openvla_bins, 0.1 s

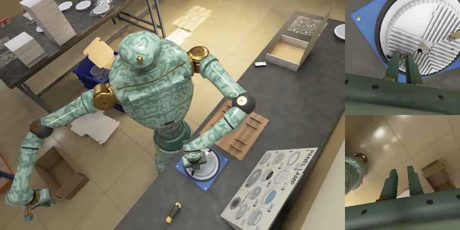R -621 450 1027, 16 54 83, -88 45 -12, 20. L 121 268 1044, 16 54 82, 97 -26 -2, 14. Base. Camera 1087, -17 -54 -83

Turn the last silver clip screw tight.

128 128 128 128 128 128 47 128 128 128 122 107 96 31 128 128 128
